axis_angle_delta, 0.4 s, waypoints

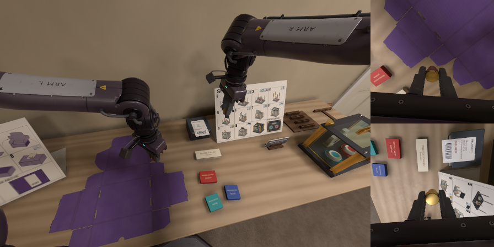R 579 -140 276, 0 0 -100, 97 25 0, 23. L 408 139 173, 0 0 -100, 52 86 0, 23. Base. Head 3 46. Camera 138 5 642, 69 4 -72, 5 -100 0

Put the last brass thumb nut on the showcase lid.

right position: 0.0 0.1 0.0; gripper: 1.4
left position: 0.0 0.1 0.0; gripper: 1.4
base: 0.2 -2.8 0.0
head: 0.1 0.0
